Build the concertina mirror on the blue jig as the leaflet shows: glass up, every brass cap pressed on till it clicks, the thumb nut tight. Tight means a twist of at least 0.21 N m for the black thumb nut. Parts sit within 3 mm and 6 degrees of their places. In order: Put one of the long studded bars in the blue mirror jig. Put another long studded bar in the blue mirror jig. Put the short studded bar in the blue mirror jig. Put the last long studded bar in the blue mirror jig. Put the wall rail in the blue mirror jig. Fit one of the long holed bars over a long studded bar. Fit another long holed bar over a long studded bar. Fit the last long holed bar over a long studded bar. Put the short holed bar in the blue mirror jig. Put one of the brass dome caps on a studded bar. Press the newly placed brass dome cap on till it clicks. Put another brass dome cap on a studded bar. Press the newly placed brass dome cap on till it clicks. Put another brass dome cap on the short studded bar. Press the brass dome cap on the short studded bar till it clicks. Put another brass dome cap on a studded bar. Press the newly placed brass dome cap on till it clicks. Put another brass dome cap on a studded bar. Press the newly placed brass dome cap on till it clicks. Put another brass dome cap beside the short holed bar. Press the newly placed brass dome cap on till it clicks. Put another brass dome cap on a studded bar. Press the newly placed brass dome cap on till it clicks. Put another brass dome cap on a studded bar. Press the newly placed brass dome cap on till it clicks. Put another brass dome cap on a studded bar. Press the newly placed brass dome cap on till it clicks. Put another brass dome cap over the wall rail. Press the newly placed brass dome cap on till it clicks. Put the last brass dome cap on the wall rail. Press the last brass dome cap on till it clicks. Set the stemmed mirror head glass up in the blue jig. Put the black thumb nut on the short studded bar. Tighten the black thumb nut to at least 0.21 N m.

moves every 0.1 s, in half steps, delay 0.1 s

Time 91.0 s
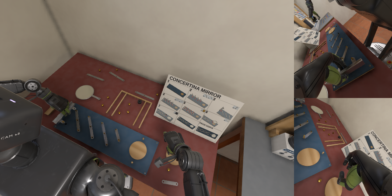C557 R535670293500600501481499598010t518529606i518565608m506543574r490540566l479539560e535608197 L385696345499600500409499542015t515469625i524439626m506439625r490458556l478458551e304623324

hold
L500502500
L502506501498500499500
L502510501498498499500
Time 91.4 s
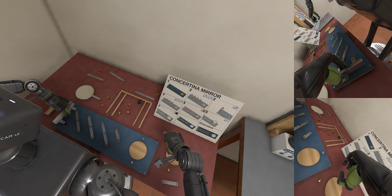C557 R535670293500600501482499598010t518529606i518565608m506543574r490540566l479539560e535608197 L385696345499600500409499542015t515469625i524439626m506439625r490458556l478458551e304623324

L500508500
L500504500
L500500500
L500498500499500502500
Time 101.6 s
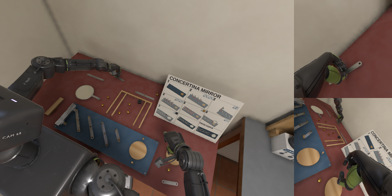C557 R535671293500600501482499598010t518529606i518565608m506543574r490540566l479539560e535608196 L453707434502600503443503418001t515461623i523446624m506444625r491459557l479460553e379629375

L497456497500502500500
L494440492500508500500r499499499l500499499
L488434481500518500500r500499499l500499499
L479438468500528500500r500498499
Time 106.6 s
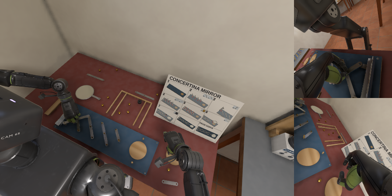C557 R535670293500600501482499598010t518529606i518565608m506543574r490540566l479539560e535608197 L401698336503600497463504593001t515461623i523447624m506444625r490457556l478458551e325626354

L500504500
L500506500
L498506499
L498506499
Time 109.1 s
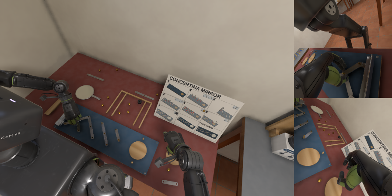C557 R535670293500600501482499598010t518529606i518565608m506543574r490540566l479539560e535608197 L401701336503600497463504593021t515472625i523435625m507435625r490460566l479461559e325628354

L499482502501496498500
L499466504500490500500
L499456510500482500500
L500458519500474500500
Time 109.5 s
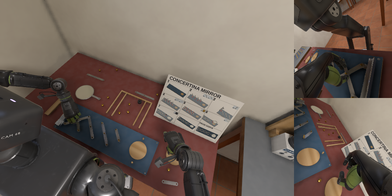C557 R535671293500600501482499598010t518529606i518565608m506543574r490540566l479539560e535608197 L402696337503600497458503591022t515472625i524435625m507435625r490460566l479461559e324626353

L503464535500466500500t500501500i500499500m500499500
L505474546498464499500
L507484555500462500500i500499500
L507490560500462500500
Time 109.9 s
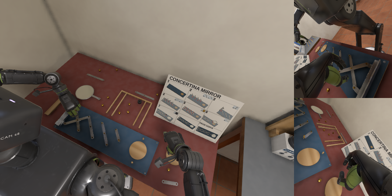C557 R535670293500600501482499598010t518529606i518565608m506543574r490540566l479539560e535608197 L402689345504600498437504578023t515472625i524434625m507434625r490460566l479461559e319624349

L507494560500462500500
L505498559500460500500
L506500557500460500500
L506500557500462500500
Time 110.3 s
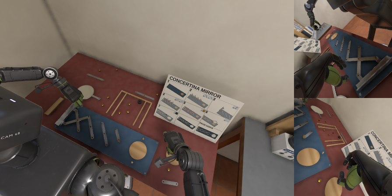C557 R535670293500600501482499598010t518529606i518565608m506543574r490540566l479539560e535608197 L404688358504600499417504556023t515472625i524434625m507434625r490460566l479461559e317623347

L507498560500462500500e499494502
L507498560500462500500e501494503
L508498558500462500500e501498503
L508498558501462498500e504496506
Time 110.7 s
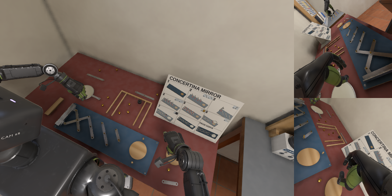C557 R535670293500600501481499598010t518529606i518565608m506543574r490540566l479539560e535608197 L405688371504600499405504530023t515472625i524434625m507434625r490460566l479461559e318622347

L507498560503462499500
L507498560502462501500
L508498558500462500500
L508498558500460500500
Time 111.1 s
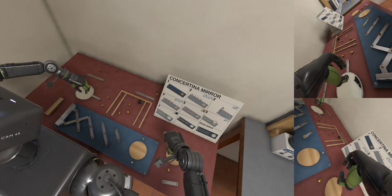C557 R535670293500600501482499598010t518529606i518565608m506543574r490540566l479539560e535608196 L407689384504600500400504502023t515472625i524434625m507434625r490460566l479461559e319622349

L508498558500460500500
L506498557500462500500
L506498557501462498500
L508498558503462499500
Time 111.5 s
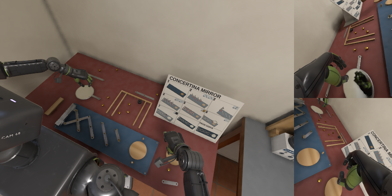C557 R535670293500600501482499598010t518529606i518565608m506543574r490540566l479539560e535608196 L408688396503600501404503473023t515472625i524434625m507434625r490460566l479461559e322622352

L508498558502462501500
L506498557500462500500
L506498557500460500500
L508498558500460500500e526494522
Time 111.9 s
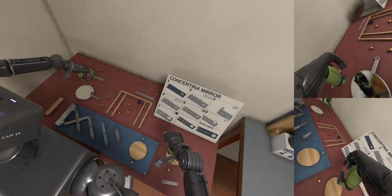C557 R535670293500600501482499598010t518529606i518565608m506543574r490540566l479539560e535608196 L410689409503600502415504447023t515472625i524434625m507434625r490460566l479461559e326622356

L508500558500462500500e530496523
L507502560500462500500e532496524
L507512555500460500500
L506520551502460501500
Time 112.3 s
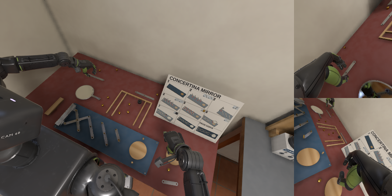C557 R535671293500600501481499598010t518529606i518565608m506543574r490540566l479539560e535608197 L411689422502600502434503425023t515472625i524434625m507434625r490460566l479461559e332621361

L505526542503464499500
L502532526501468498500
L500534513500474500500
L501532504500480500500
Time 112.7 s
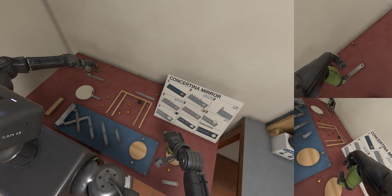C557 R535671293500600501481499598010t518529606i518565608m506543574r490540566l479539560e535608196 L412696430502600503455503411023t515472625i524434625m507434625r490460566l479461559e339624365

L500524500500488500500
L498510499
hold
hold
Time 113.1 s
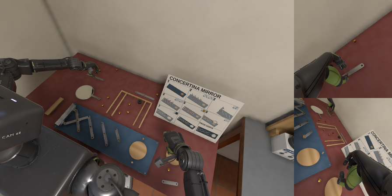C557 R535671293500600501481499598010t518529606i518565608m506543574r490540566l479539560e535608196 L413700430502600503462503408023t515472625i524434625m507434625r490460566l479461559e342627366

hold
L499506497
L501520496502500501500
L501528496
L501528498
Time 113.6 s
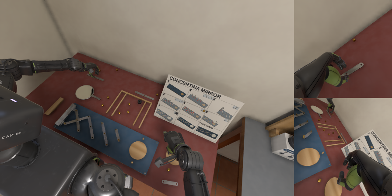C557 R535671293500600501482499598010t518529606i518565608m506543574r490540566l479539560e535608196 L413703430501600503461504408023t515472625i524434625m507434625r490460566l479461559e342628366

L498522499
L499516497
L499510497
L499508497
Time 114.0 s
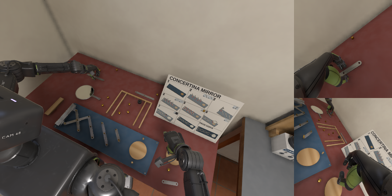C557 R535671293500600501481499598010t518529606i518565608m506543574r490540566l479539560e535608197 L413707430501600504461504408024t514473625i524434625m507434625r490460566l479461559e343630366

Lt501500500
L498504499t502500500
Lt501495500i500505500m500505500
hold
